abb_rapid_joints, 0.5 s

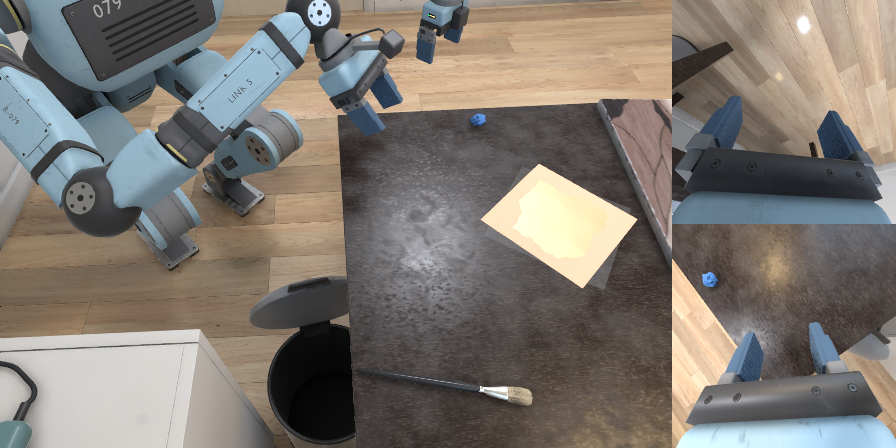R joints 70 4 -62 92 36 -93 -125, 644 86 822, 59 19 -78, 26 -96 -4, 58. L joints 63 71 -63 111 82 -94 38, 521 447 717, 0 0 -100, 0 100 0, 94. Torso joints 14. Camera 977 -355 1276, -42 42 -81, 73 68 -3
T_ROB_R: MoveAbsJ [69.6,4.3,-61.9,92.2,35.9,-93.2,-125.0], vmax, fine, tool0;
T_ROB_R: g_MoveTo 58.4;
T_ROB_L: MoveAbsJ [62.8,70.6,-63.3,110.6,82.1,-93.9,37.7], vmax, fine, tool0;
T_ROB_L: g_MoveTo 94.0;
Set_torso [14.2];

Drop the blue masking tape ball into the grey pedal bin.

T_ROB_R: MoveAbsJ [78.4,-13.6,-61.5,58.9,42.0,-89.9,-133.6], vmax, fine, tool0;
T_ROB_L: MoveAbsJ [62.7,70.7,-63.3,110.6,82.1,-93.8,37.7], vmax, fine, tool0;
